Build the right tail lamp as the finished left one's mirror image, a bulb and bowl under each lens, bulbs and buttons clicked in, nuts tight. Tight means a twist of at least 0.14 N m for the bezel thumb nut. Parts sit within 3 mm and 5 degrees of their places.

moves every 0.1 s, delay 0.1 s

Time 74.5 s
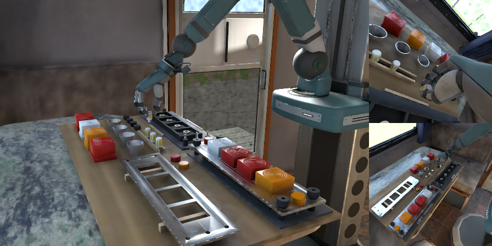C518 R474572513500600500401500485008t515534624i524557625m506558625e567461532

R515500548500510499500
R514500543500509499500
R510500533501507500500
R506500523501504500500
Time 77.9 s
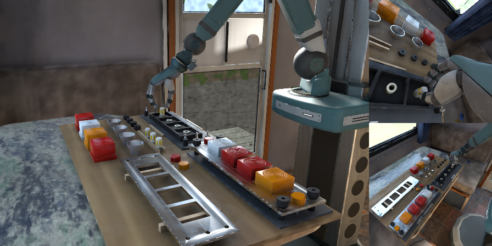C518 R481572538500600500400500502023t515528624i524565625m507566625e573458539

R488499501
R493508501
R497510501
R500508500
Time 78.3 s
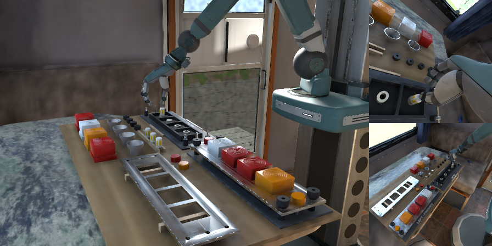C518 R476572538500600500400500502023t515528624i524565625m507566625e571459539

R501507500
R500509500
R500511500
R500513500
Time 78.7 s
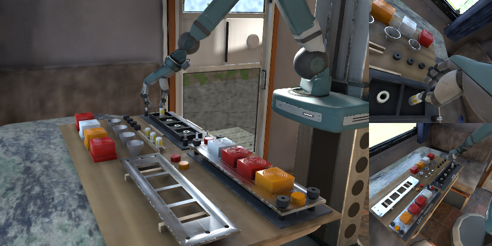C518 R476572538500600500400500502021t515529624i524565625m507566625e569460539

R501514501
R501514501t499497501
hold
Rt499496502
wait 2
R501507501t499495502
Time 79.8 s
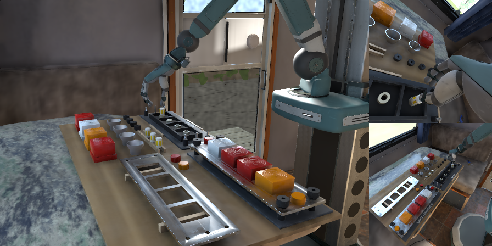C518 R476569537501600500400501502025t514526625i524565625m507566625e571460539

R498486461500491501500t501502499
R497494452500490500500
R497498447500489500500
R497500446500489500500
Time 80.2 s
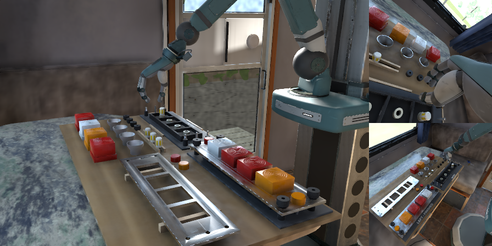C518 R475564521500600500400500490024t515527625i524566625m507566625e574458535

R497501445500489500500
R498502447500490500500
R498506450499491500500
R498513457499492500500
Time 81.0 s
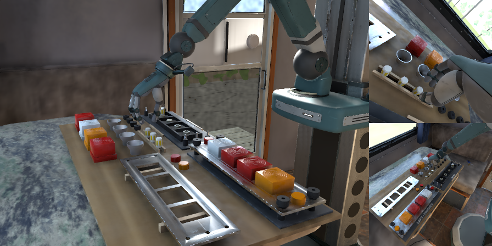C518 R474571489501600500405501468024t515527624i524566625m507566625e565464524

R501504499500500500500
hold
R500500500
R500499501
R500496506500501500500
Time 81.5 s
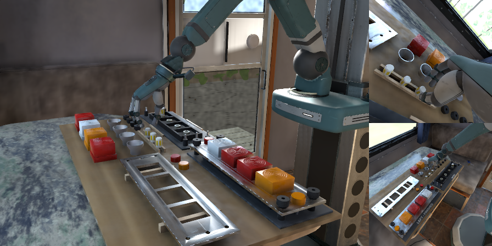C518 R474574488500600500405500468024t515527624i524566625m507566625e564465523

R501493513500502500500t500501500m500499500
R502493528500505500500i500499500
R502496541500508500500
R502498551500510500500
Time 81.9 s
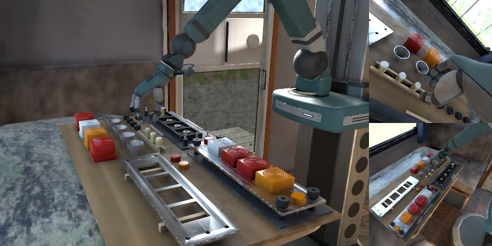C518 R474571494500600500404500471023t515528624i524566625m507565625e566463526

R503500555500511500500
R503500557500512500500
R503500558500512500500
R503500556501511500500
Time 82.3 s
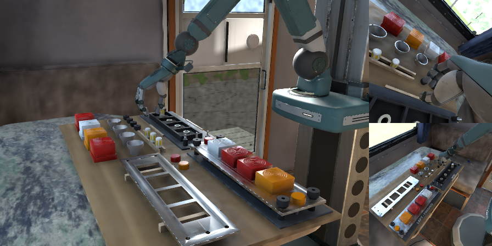C518 R475571515500600499401500486022t515528624i524566625m507565625e569460532

R503501551501510500500
R501500539501508500500
R501500527500505500500
R501503515
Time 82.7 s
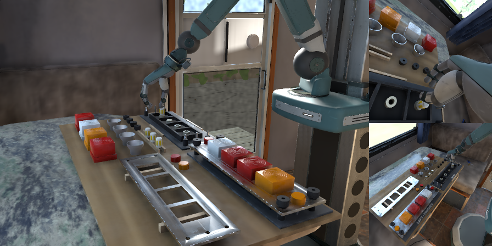C518 R476571534500600500400500501022t515528624i524565625m507565625e571459538

R500506506500501500500
R500508502
R500509501
R500512501
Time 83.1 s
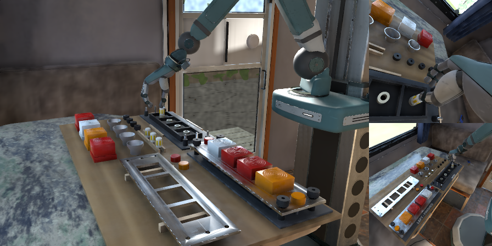C518 R476572538500600500400500503022t515528624i524565625m507565625e570460539

R500514501
R501516501
R501517501t498498501
R500517500
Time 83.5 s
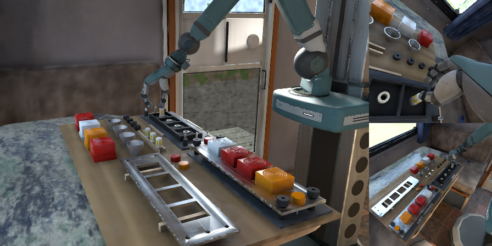C518 R476572538500600500400500503021t516530624i524565625m507565625e569460539

R500517500
Rt499498501
hold
R500516501
R500509501t500498502
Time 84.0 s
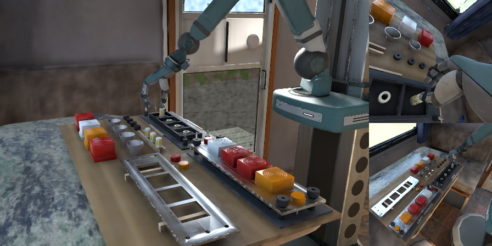C518 R476573538501600499400501503022t514529624i524565625m507565625e569460539

R500500501
R500487499501499501500
R500474494501498501500t500497501i500501500m500501500
R499473478500495501500t500499499
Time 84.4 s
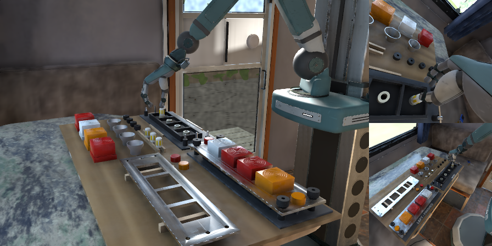C518 R476571538501600500400501503023t515527625i524565625m507565625e571460539

R498483462500492501500t500500499
R497493450500489500500t500501499m500501500
R497496445500489500500
R497499443500489500500
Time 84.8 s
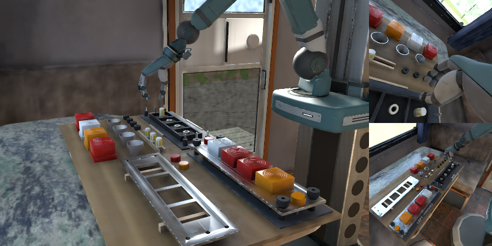C518 R475563525500600500400500492024t515527625i524566625m507566625e575458536

R498501443500489500500
R498503444500489500500
R498507447499490500500
R498515456499492500500
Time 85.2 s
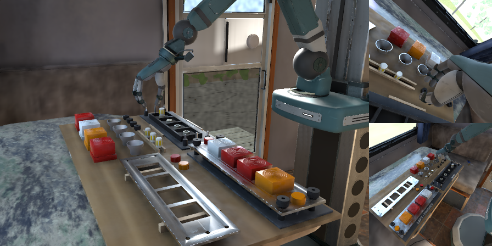C518 R474563503500600501403500476024t515527625i524566625m507566625e572459530

R499522466499494500500
R500523481
R500519492
R500511498
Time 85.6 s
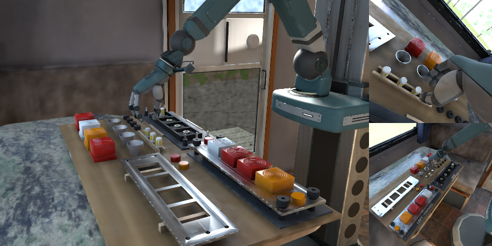C518 R474571489501600500405501468024t515527625i524566625m507566625e566463524

hold
hold
hold
hold
R500502500
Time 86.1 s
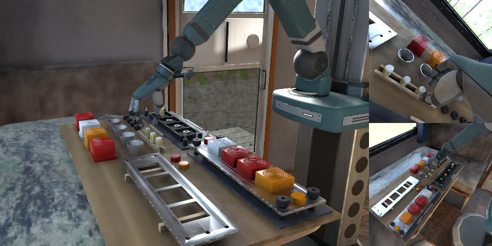C518 R474573488500600500405500468024t515527625i524566625m507566625e564464523

R500506500
R500510500
R500511500
R500511500
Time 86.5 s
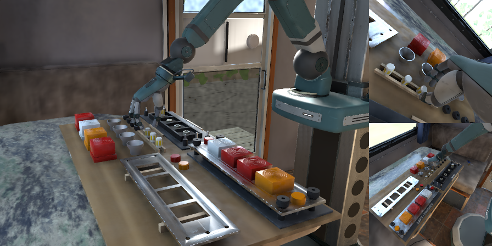C518 R474575488500600500405500468024t515527625i524566625m507566625e563465523

R501509501
R501505501
R500502500
hold
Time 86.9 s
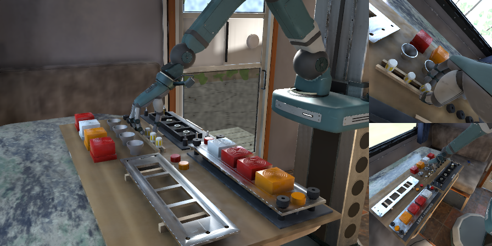C518 R474579489500600500405500468024t515527625i524566625m507566625e561466522

Rt500506500i500496500m500494500
hold
Ri500495500m500494500
Rt500505500i500495500m500494500
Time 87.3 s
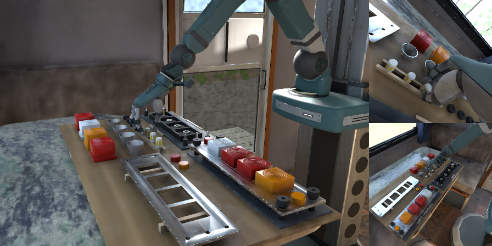C518 R474579488500600500405500468017t515531625i524564625m507562626e561467522

Rt500505500i500495500m500494500
Rt500500499i500495500m500499500
Rt500503499i499499500m500498499
Rt501507498i499499499m499496498
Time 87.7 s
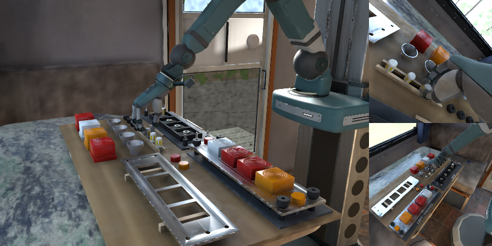C518 R474579488500600500405500468011t515533625i525559626m507559626e561467522

Rt501512497i499497498m499494497
Rt501510498i499497499m499495498
Rt500508498m500495498
Ri499496499
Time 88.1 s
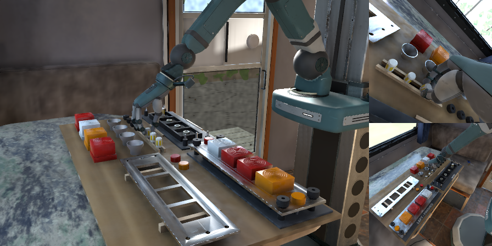C518 R474579488500600500405500468009t515535624i524560625m506558626e561467522

hold
hold
R500493500
R501486502
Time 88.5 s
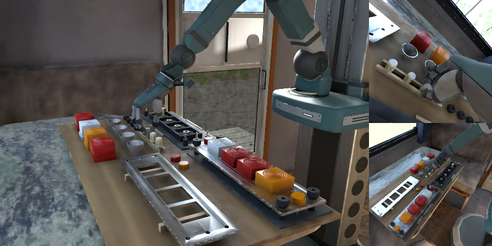C518 R474579488500600500405500468009t515534625i524560625m506558626e561467522

R505481511500501501500
R510482523500503500500
R514487534500506500500
R518494542500508500500
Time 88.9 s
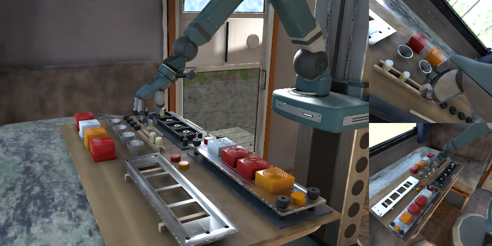C518 R476573493500600500405500470009t515534625i524559625m506558626e566463525

R519498546500508500500
R519500547501509499500t500510497
R518501544500509499500i499495498m500494497
R516501539500508500500t500511496
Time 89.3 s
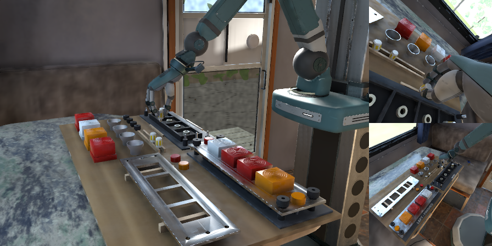C518 R483571510500600500402500481009t515534625i524560625m506558626e574458532

R511502529501506500500
R507504519
R503503510
R501501504500501500500
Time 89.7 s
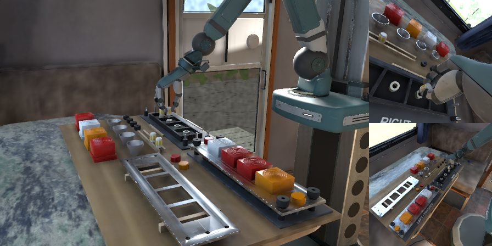C518 R488572522500600500401500490009t515535624i524559625m507558626e578456535

hold
hold
R499500501501499501500
R500501501501498502500
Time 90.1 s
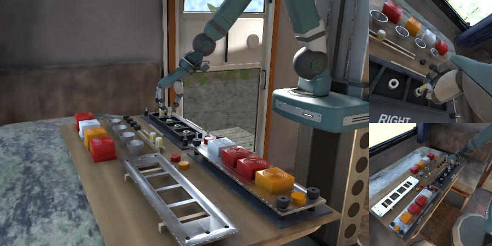C518 R489572523500600500400500491009t515535624i524559625m507558626e578456535

R500503500
R500505500
R500506500
R500506500
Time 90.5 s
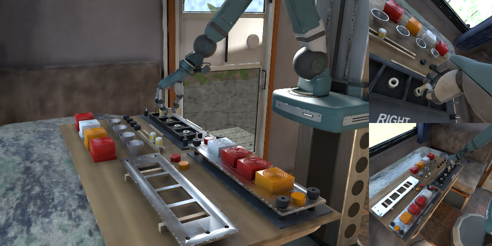C518 R489574523498600501401498489009t515535624i524559625m507558626e577457535

R500506500
R500505500
R500504500
R500502500
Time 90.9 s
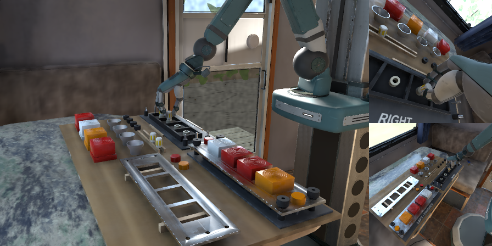C518 R489576523498600501401498489009t515535624i524559625m507558626e575457535

hold
hold
Rt499508498i499497499m499495498
Rt500503500i500499500m500498500
Rt500499500i500501500m500501500
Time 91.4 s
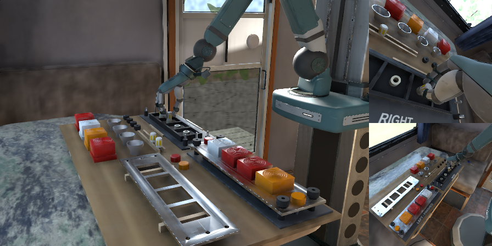C518 R489577523498600501401498489009t515534624i524559625m507558626e575458535

Rt500497500i500503500m500503500
Rt500495500i500505500m500505500
Rt500495499i500506500m500507499
Ri500503500
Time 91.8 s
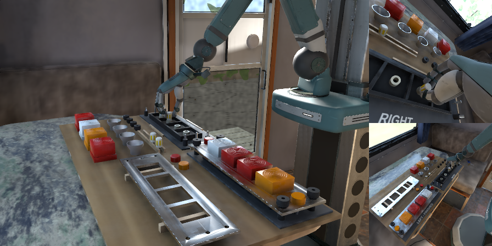C518 R489577523498600501401498489014t515532625i524561625m507560626e575458535

Rt500499500m500502500
hold
R500494500
R499488500
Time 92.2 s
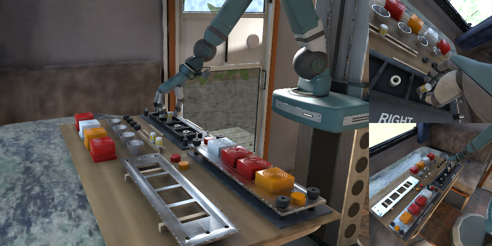C518 R489577523498600501401498489022t515528624i524565625m507566626e575458535

R493484500500500499500
R487485499499501499500
R486492499499501499500
R489501499499501499500
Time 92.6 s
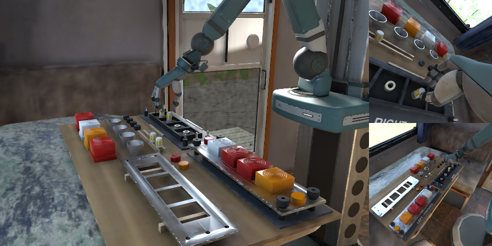C518 R486571523499600501401499490022t515528624i524565625m507565626e577457535

R493506500
R497508500
R500507500
R501510500
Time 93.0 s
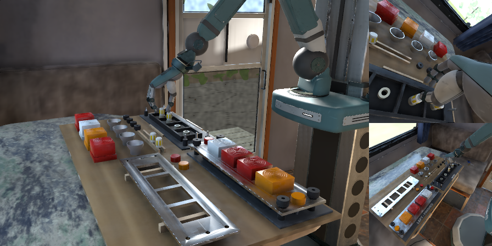C518 R483572523500600500400500491022t515529624i524565625m507565626e574458535

R500513500
R501514501t500498500
R501516501
R501517501t501498501
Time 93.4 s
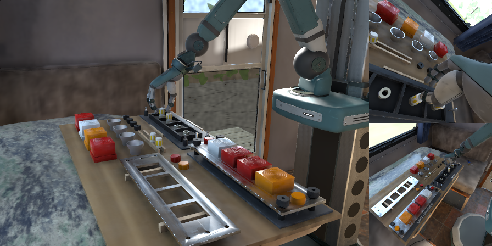C518 R483573522500600500400500491021t514529624i524565625m507565626e573458535

R501517501
Rt502498502
Rt502497502
hold
R500516501t502497502
R501509501t502496502
R501499500t503495502i500501500m500501499
